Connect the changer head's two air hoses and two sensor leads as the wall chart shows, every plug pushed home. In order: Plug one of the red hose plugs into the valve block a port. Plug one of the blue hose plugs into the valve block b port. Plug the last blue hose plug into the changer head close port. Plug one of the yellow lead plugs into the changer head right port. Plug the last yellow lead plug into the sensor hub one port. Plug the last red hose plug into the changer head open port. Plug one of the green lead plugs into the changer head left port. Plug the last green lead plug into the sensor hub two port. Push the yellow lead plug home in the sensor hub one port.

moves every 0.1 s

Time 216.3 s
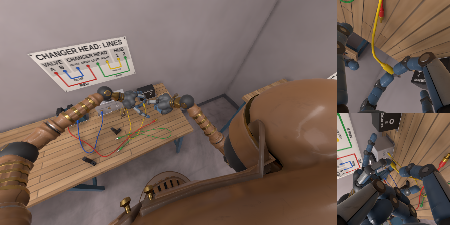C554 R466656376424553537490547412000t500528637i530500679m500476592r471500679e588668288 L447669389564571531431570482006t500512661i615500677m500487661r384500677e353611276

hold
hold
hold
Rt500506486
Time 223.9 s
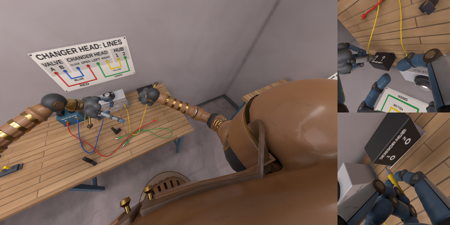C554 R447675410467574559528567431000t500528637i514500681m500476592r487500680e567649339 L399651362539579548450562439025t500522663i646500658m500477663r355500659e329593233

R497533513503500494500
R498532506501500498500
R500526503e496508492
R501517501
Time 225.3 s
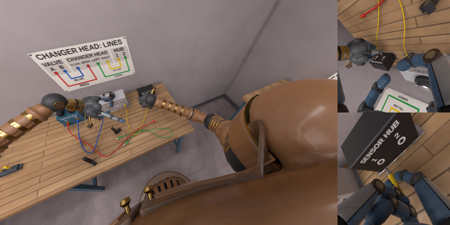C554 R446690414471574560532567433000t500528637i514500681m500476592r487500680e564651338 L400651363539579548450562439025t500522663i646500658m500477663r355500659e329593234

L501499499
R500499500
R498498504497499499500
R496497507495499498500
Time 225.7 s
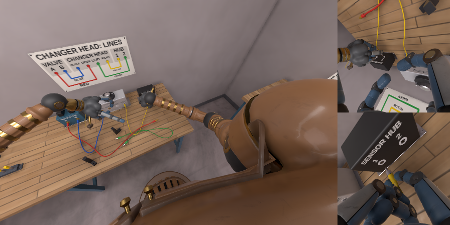C554 R445690416472576558534565431000t500527637i514500681m500476592r487500680e563650339 L400651363539579548450562439025t500522663i646500658m500477663r355500659e329593234

R497497507497499498500
R498499505
R500499505
R500499503
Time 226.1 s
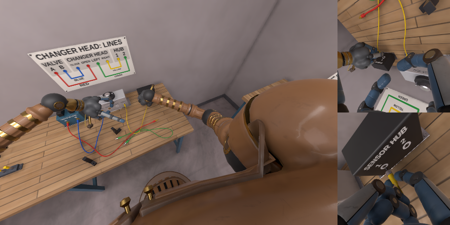C554 R444690418472578556535563431000t500528637i514500681m500476592r487500680e561647343 L400651362539579548450562439025t500522663i646500658m500477663r355500659e329593234

hold
R500499499
hold
hold
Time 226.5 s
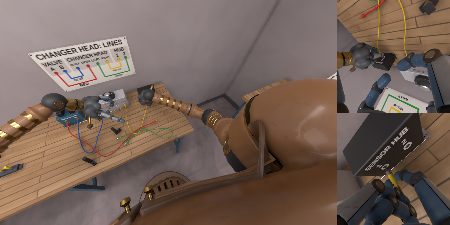C554 R443690418472578556535563431000t500527637i514500681m500476592r487500680e561647343 L400651362539579548450562439025t500522663i646500658m500477663r355500659e329593234

R500499501
R500499503
R500500503
R499500503
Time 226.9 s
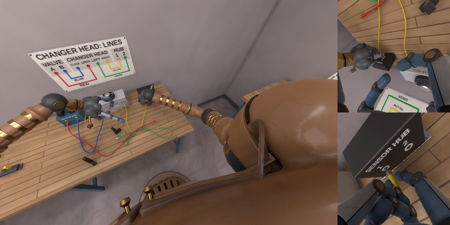C554 R443690419472578556535563430000t500528637i514501681m500476592r487500680e560647344 L400651362539579548450562439025t500522663i646500658m500477663r355500659e329593234

R499499504500501500500
R499498504
R500498503
hold
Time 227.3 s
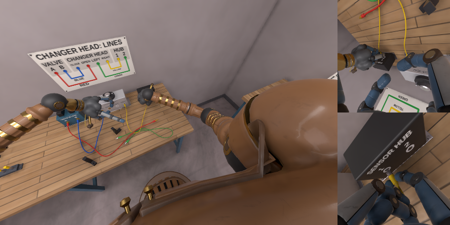C554 R442690421473578556535563430000t500528637i514502681m500476592r487501680e559646345 L400651363539579548450562439025t500522663i646500658m500477663r355500659e329593234

hold
hold
hold
hold
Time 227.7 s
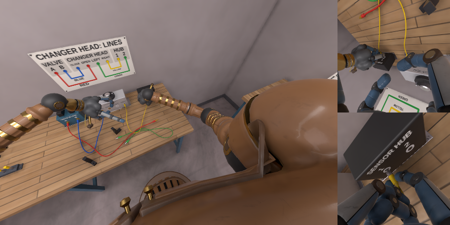C554 R442690421473578556534563430000t500527637i514502681m500476592r487501680e559646345 L400651363539579548450562439025t500522663i646500658m500477663r355500659e329593234

Rt500507487i502499499r498500499
Ri507500501r493500501
hold
Rt500507485i507500500r493500500
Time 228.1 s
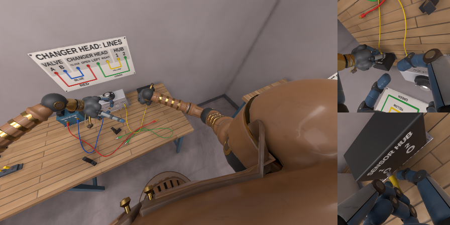C554 R442690421473578556534563430000t500528637i520502681m500476592r481502680e559646345 L400651362539579548450562439025t500522663i646500658m500477663r355500659e329593234

Ri506499500r493499500
hold
Ri502498499r497499500
R501499500r499499499
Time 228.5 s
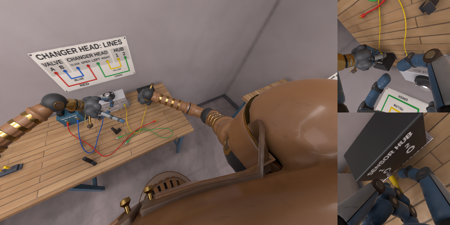C554 R442690421473578557534563430000t500528637i524501680m500477592r475501680e559646345 L400651362539579548450562439025t500522663i646500658m500477663r355500659e329593234

hold
Rt500507486
Rt500507487
hold
R501499498
R503500495501500501500t500506485
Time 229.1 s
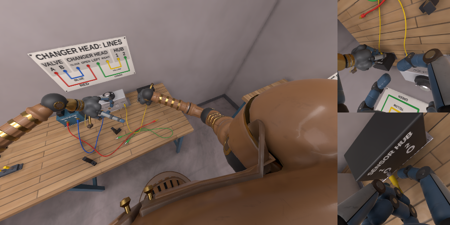C554 R442690421473578557534563430000t500528637i524500679m500477592r475500679e559646345 L400651362539579548450562439025t500522663i646500658m500477663r355500659e329593234

R505502491503500502500
R506502489503500502500
R505502490503500501500
R504500494502501501500
